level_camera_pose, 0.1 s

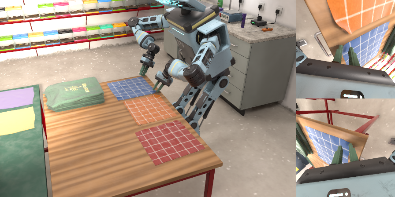R -60 886 1885, -42 83 -36, 63 56 54, 20. L 39 886 1639, -53 84 5, -84 -54 7, 20. Base. Camera 1693, -1 50 86, 100 2 0
R485721721458583464563556554020 L510722660447584505416446507020 B500500500

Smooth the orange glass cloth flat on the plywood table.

R487719723466590472568544559020 L513719660458591504410458508020
